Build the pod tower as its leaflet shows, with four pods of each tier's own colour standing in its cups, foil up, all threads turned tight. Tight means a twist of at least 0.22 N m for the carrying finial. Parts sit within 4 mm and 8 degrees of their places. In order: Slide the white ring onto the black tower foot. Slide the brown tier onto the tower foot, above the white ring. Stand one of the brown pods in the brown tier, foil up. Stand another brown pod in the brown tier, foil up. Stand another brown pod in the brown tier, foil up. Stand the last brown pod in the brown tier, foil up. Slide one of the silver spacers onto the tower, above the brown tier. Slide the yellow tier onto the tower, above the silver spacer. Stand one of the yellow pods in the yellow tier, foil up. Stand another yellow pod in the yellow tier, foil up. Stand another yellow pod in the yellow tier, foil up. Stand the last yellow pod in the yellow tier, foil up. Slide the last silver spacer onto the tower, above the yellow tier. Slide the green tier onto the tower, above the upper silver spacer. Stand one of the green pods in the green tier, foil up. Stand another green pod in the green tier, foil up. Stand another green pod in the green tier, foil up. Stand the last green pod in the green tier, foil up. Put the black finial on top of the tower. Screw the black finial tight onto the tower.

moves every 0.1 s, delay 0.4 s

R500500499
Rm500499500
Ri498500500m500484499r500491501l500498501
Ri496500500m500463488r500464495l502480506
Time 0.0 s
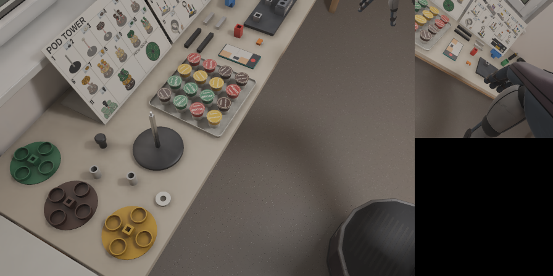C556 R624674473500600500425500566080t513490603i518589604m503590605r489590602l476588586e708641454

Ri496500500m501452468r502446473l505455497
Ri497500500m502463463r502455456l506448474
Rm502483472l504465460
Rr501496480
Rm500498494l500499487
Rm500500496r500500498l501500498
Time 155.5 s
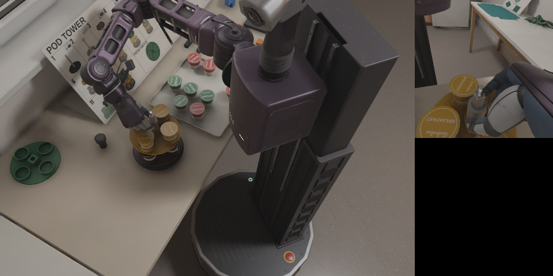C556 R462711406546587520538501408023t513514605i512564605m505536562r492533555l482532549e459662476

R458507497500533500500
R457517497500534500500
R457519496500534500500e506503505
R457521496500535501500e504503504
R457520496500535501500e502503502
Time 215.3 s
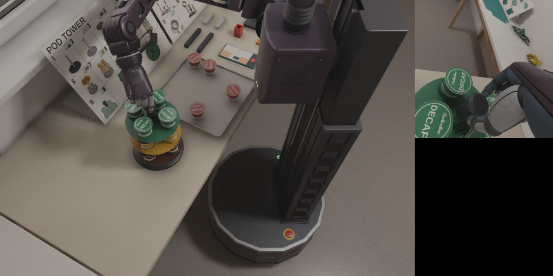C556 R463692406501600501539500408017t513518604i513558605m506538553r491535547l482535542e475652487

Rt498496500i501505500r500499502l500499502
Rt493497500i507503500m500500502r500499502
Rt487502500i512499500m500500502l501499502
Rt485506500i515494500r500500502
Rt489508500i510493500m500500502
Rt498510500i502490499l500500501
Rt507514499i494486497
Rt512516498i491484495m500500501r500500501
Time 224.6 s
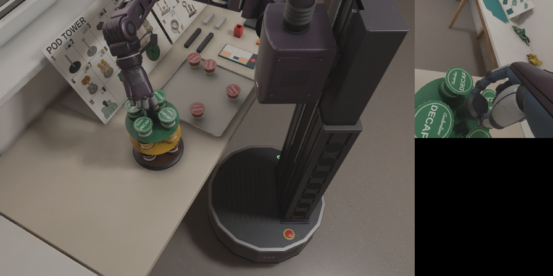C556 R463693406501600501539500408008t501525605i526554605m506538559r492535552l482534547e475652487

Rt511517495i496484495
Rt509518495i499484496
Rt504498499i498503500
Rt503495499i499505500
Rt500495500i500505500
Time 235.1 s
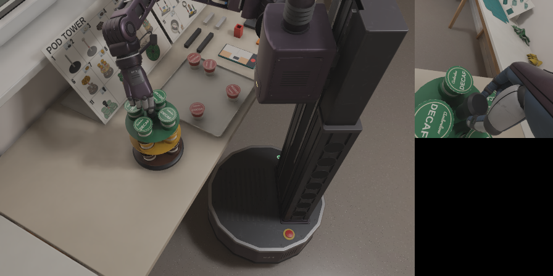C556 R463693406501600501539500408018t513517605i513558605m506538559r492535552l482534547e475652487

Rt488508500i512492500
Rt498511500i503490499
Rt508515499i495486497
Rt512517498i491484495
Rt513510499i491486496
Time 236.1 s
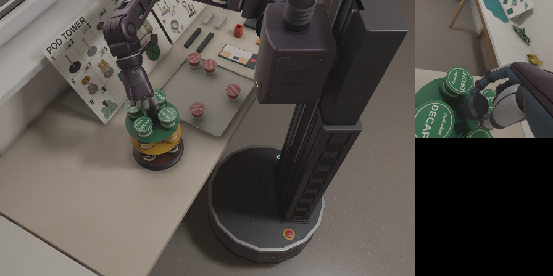C556 R463693406501600501539500408008t499525604i527554605m506538559r492535552l482534547e475652487

Rt512516495
Rt511517495i496484495
hold
Rt503500500i496501500
Rt502497500i497504500
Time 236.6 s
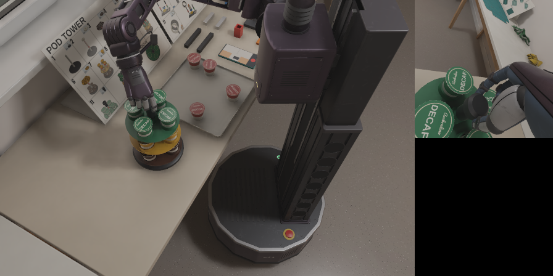C556 R463693406501600501539500408016t507519605i519557605m506538559r492535552l482534547e475652487

Rt501496500i498505500
Rt497497500i504503500
Rt489500500i511500500
Rt484505500i516495500
Rt484507500i514493500
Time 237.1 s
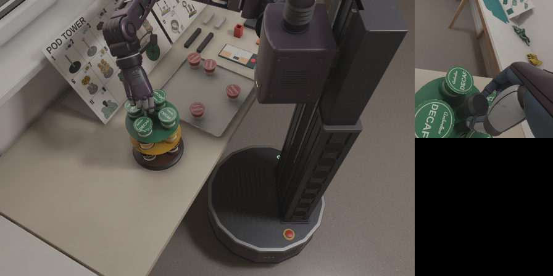C556 R463693406501600501539500408020t513516605i512560605m506538559r492535552l482534547e475652487

Rt493510499i506491499
Rt503513500i497488498
Rt511517499i492484496
Rt514511499i492486496
hold
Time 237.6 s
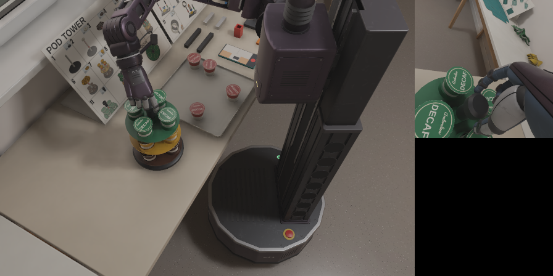C556 R463693406501600501539500408018t499517605i527559605m506538559r492535552l482534547e475652487

Rt513510498i491487495
Rt513511498
Rt513512497i491487495
Rt514514496i493486494
Rt513515495i493485494
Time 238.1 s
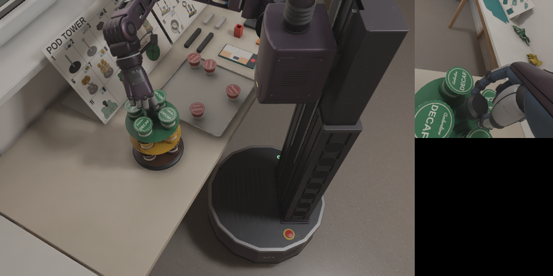C556 R463693406501600501539500408009t500524605i527554605m506538559r492535552l482534547e475652487

Rt512517495
Rt510518495i497484495
Rt504500500i497501500
Rt502498499i498504500
Rt502496499i499505500
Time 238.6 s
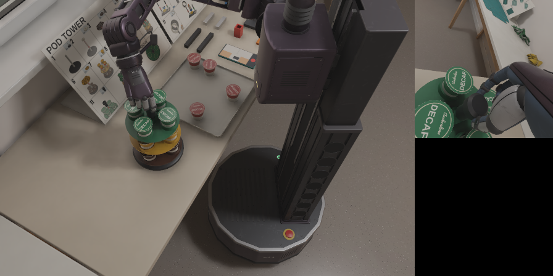C556 R463693406501600501539500408016t508519605i518557605m506538559r492535552l482534547e475652487

Rt499497500i501504500
Rt492499500i508501500
Rt485503500i514497500
Rt483507500i516493500
R501500499t490509500i510492500
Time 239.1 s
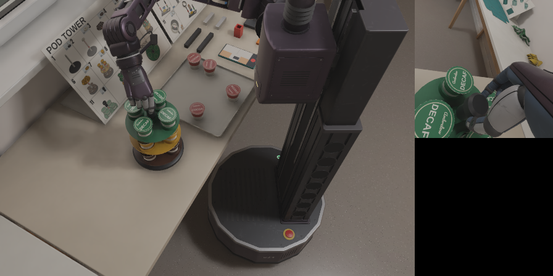C556 R463693406501600501539500408021t513515604i512561605m506538559r492535552l482534547e475652487

Rt500512500i501489499
Rt509516499i493485497
Rt512516498i491484495
Rt513510499i492487495
Rt513510499i492487495
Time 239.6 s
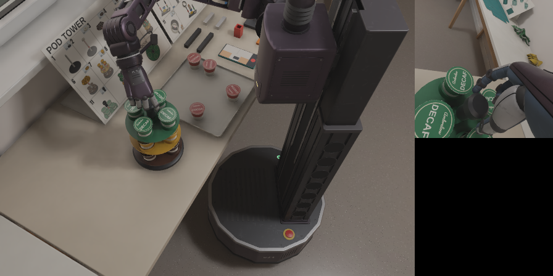C556 R463693406501600501539500408016t497519605i529557605m506538559r492535552l482534547e475652487

Rt513508498i492487495
Rt513510497i492487494
Rt513512496i492487494
Rt513513496
Rt512515495i494485495
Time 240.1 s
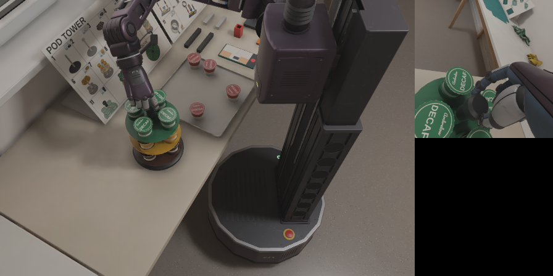C556 R463693406501600501539500408008t501525605i526554605m506538559r492535552l482534547e475652487

Rt511516495
Rt510517495
Rt504498500i498502500
Rt502496500i498505500
Rt501496500i499505500
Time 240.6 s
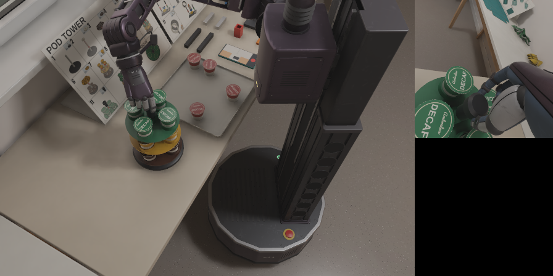C556 R463693406501600501539500408016t508519605i517558605m506538559r492535552l482534547e475652487

Rt495498500i505503500
Rt488501500i512499500
Rt483505500i516494500
Rt487508500i513492500
Rt495510500i504491499
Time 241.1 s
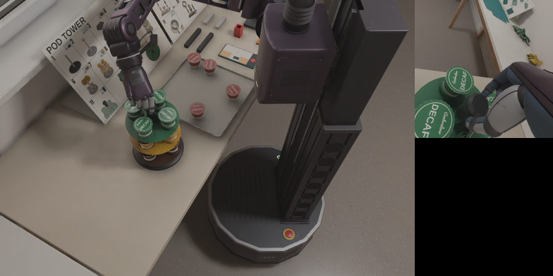C556 R463693406501600501539500408022t514515604i512562605m506538559r492535552l482534547e475652487

Rt506514499i496487497
Rt511517498i491484495
Rt513511499i492486496
Rt513510499i492487496
Rt513510498i492487495
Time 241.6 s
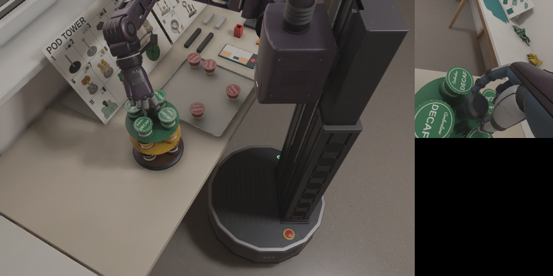C556 R463693406501600501539500408013t497521605i529556605m506538559r492535552l482534547e475652487

Rt513511498i491487495
Rt513512497
Rt513514496i492486495
Rt513515495
Rt512517495i495485495
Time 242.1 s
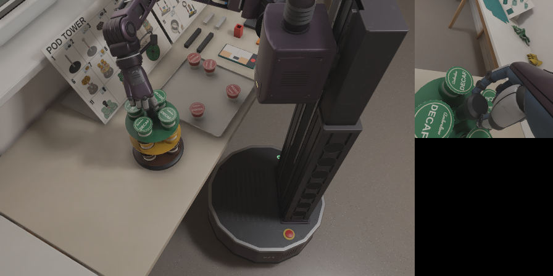C556 R463693406501600501539500408010t501523605i526555605m506538559r492535552l482534547e475652487

Rt510518495
Rt504500500i497501500
Rt503497499i499504500
Rt502496499i499505500
Rt498497500i503504500
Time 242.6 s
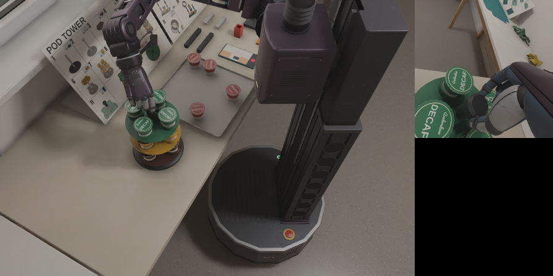C556 R463693406501600501539500408017t510518605i515558605m506538559r492535552l482534547e475652487

Rt490500500i509501500
Rt484504500i515496500
Rt484507500i515493500
R501500499t491509500i508492499
Rt502512500i499488498
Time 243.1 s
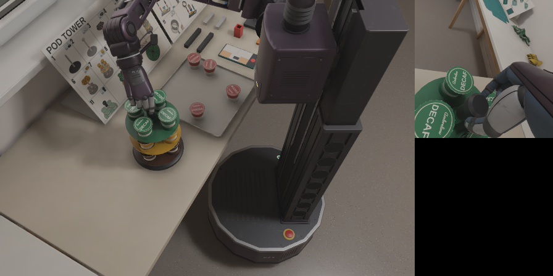C556 R463693406501600501539500408023t514514604i512563605m506538559r492535552l482534547e475652487

Rt510516499i492485496
Rt511516498i491484495
Rt513510499i492487496
hold
Rt514510498i492487495
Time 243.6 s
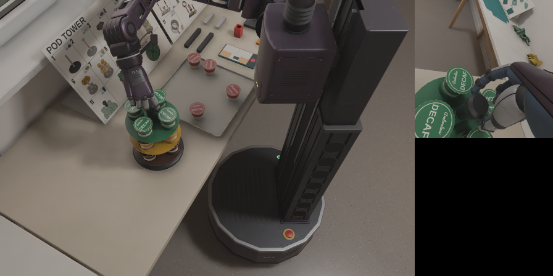C556 R463693406501600501539500408011t497523605i529555605m506538559r492535552l482534547e475652487

Rt514512497i492486495
Rt514513496i492486495
Rt514514495i493485494
Rt513516495i494485495
hold
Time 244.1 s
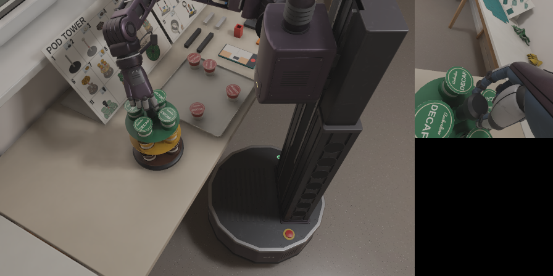C556 R463693406501600501539500408011t502523605i525555605m506538559r492535552l482534547e475652487

Rt509518495
Rt503499500i498503500
Rt502496500i498505500
Rt500496500i500505500
Rt494498500i506502500
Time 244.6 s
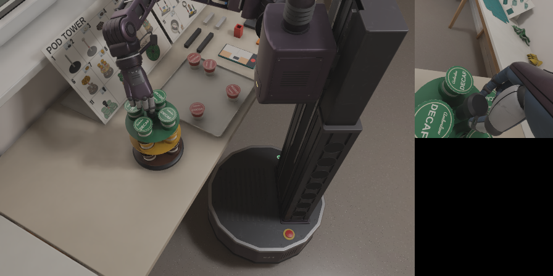C556 R463693406501600501539500408017t511518605i514558605m506538559r492535552l482534547e475652487

Rt486502500i513498500
Rt483506500i516494500
Rt488508500i512493500
Rt498511499i503490499
Rt507515499i494486497
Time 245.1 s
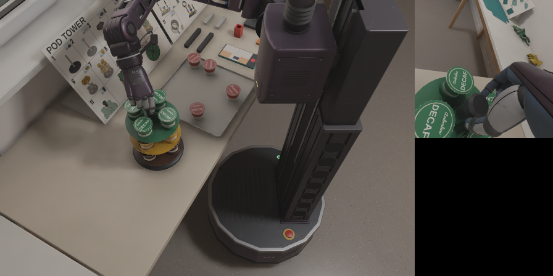C556 R463693406501600501539500408023t513514605i514563605m506538559r492535552l482534547e475652487

Rt512517498i491483495
Rt513510499i491486496
Rt513510499
Rt513510498i491487495
Rt513512497i492486494
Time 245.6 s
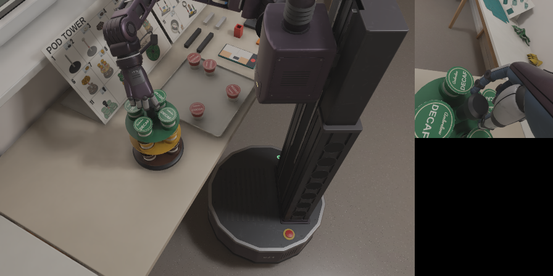C556 R463693406501600501539500408009t498524605i529554605m506538559r492535552l482534547e475652487

Rt513513496i492486494
Rt513514495i493486494
Rt513516495i494485494
Ri495484495
Rt509518495
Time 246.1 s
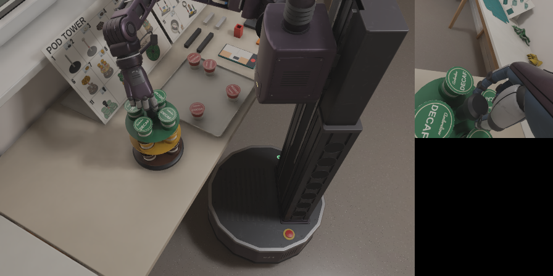C556 R463693406501600501539500408013t503521605i524556606m506538559r492535552l482534547e475652487

Rt503500499i497501500
Rt502497499i499504500
Rt500496500i499505500
Rt496498500i504503500
Rt489501500i511500500
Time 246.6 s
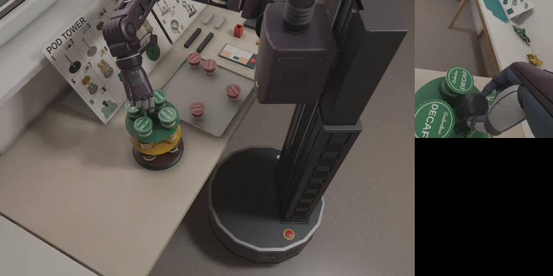C556 R463693406501600501539500408017t513518605i513558605m506538559r492535552l482534547e475652487

Rt484505500i516495500
Rt484507500i514493500
Rt493509500i506491499
Rt503513500i497488498
Rt511517499i492484496
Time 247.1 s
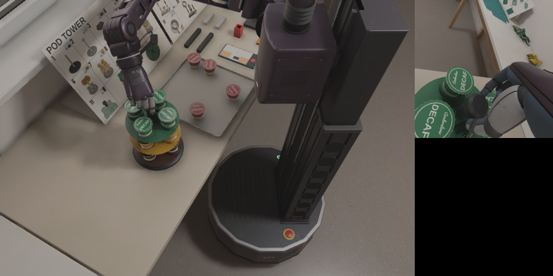C556 R463693406501600501539500408023t510514604i516563605m506538559r492535552l482534547e475652487

Rt514511499i492486496
Ri492487496
Rt514510498i492487495
Ri492487495
Rt512511497i492487495
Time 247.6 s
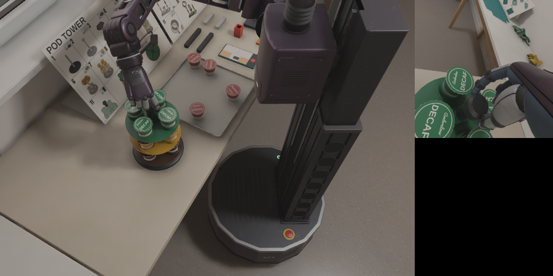C556 R463693406501600501539500408008t498524605i528554605m506538559r492535552l482534547e475652487

Rt512512496i492487494
Rt513514495i493486494
Ri495485495
Rt510517495
Rt504499500i497501500
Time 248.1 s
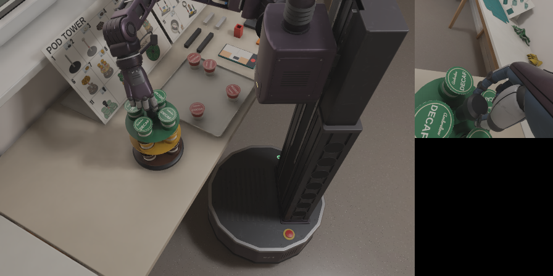C556 R463693406501600501539500408012t504522605i523556605m506538559r492535552l482534547e475652487

Rt502497500i498503500
Rt502495500i499505500
Rt499497500i501504500
R501500499t492499500i508501500
Rt485503500i514497500
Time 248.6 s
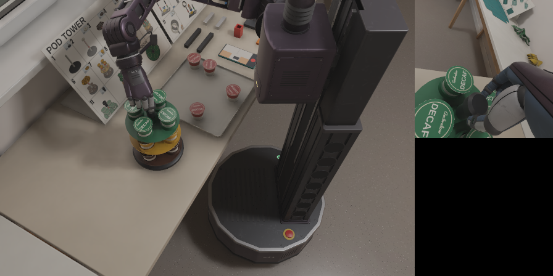C556 R463693406501600501539500408017t513518605i513558605m506538559r492535552l482534547e475652487

Rt484507500i516493500
Rt490509500i510492500
Rt500512499i501489498
Rt508516498i493485496
Rt512516498i491484495
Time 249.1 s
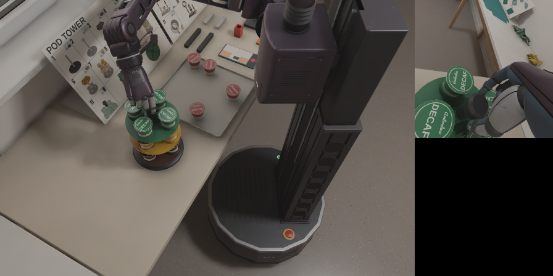C556 R463693406501600501539500408023t507514605i519562605m506538559r492535552l482534547e475652487

Rt513510499i492487496
Ri492487496
Rt513510498i491487495
Rt513511497i491487495
Rt514512496i492486494
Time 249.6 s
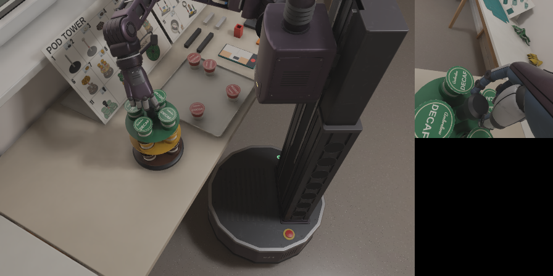C556 R463693406501600501539500408007t499525604i528554605m506538559r492535552l482534547e475652487

Rt514514496i493486495
Ri494485495
Rt511517495
Rt509518495
Rt504499499i498502500
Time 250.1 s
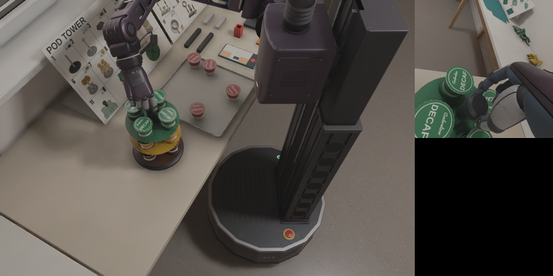C556 R463693406501600501539500408014t504520605i521557605m506538559r492535552l482534547e475652487

Rt502496500i498505500
Rt501496500i499505500
Rt495498500i505503500
Rt488501500i512499500
Rt483505500i516495500
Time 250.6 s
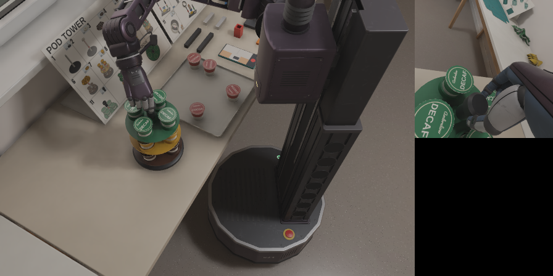C556 R463693406501600501539500408018t513517605i513558605m506538559r492535552l482534547e475652487

Rt486508500i512493500
Rt495510500i504491499
Rt506515499i496487497
Rt512517498i492484495
Rt513511499i492486496
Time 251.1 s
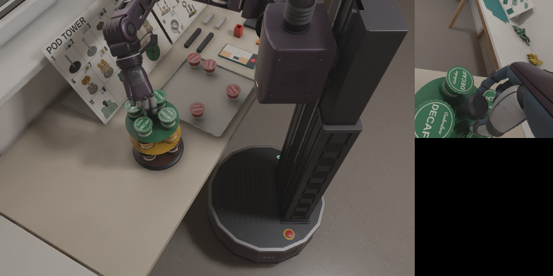C556 R463693406501600501539500408021t503515605i523561605m506538559r492535552l482534547e475652487

Rt513510499
Rt513510498i492487495
Rt513511497i492486495
Rt513512496i492486494
Rt513513496i492486495
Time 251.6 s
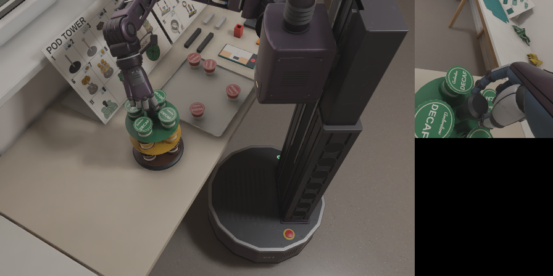C556 R463693406501600501539500408008t499525605i527554605m506538559r492535552l482534547e475652487

Rt513515496
Rt512516495i495485495
Rt511518495
Rt505500500i497501500
Rt503497499i498504500
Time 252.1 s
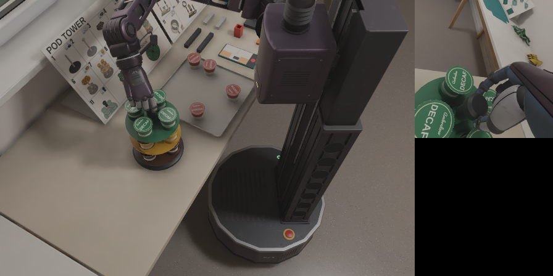C556 R463693406501600501539500408015t505520605i520557605m506538559r492535552l482534547e475653487

Rt502496499i499505500
Rt498497500i503504500
Rt490500500i509501500
Rt484504500i515496500
Rt484507500i515493500
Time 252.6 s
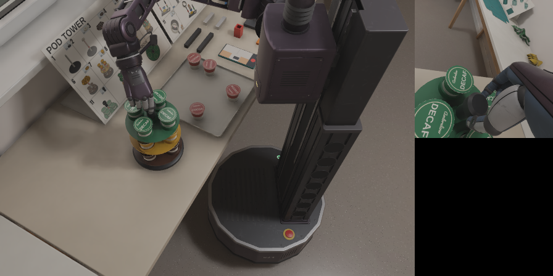C556 R463693406501600501539500408019t513516605i512560605m506538559r492535552l482534547e475652487

Rt491509500i508492499
Rt502512500i499488498
Rt510516499i492485496
Rt512516498i491484495
Rt513510499i492487496
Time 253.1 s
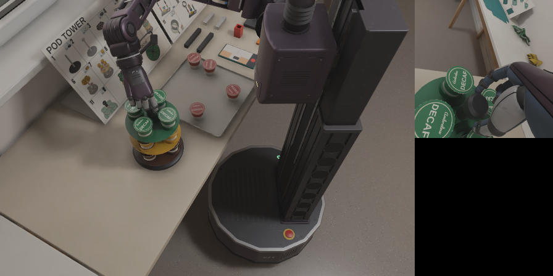C556 R463693406501600501539500408019t500517604i526560605m506538559r492535552l482534547e475652487

hold
Rt514510498i492487495
Rt514511497i492486495
Rt514513496i492486495
Rt513514496i492485495
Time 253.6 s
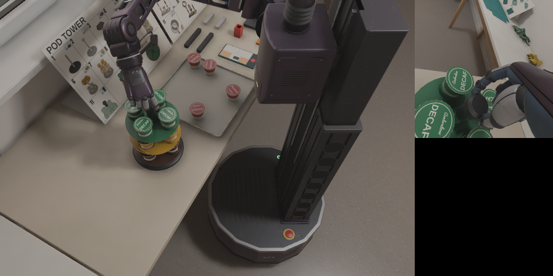C556 R463693406501600501539500408008t499525605i527554605m506538559r492535552l482534547e475652487

Rt513516495
Ri496484495
Rt509518495i499484495
Rt504499500i498503500
Rt502496500i498506500
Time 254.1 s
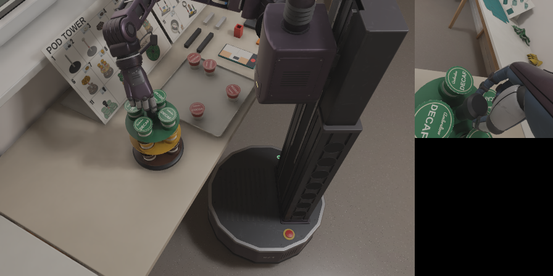C556 R463693406501600501539500408015t506519605i519557605m506538559r492535552l482534547e475652487

Rt500496500i500505500
Rt493498500i506502500
Rt486502500i513498500
Rt483506500i516494500
R501500499t488508499i512492499
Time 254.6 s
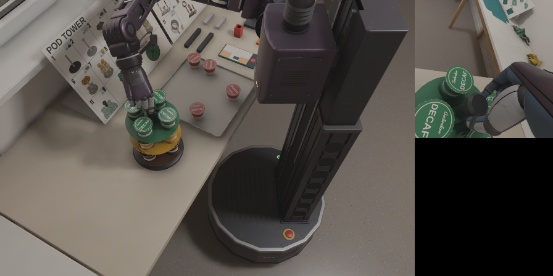C556 R463693406501600501539500408020t514516605i512560605m506538559r492535552l482534547e475652487

Rt498511500i503490499
Rt508515499i495486497
Rt512517498i491484495
Rt513511499i492486496
Ri492487496
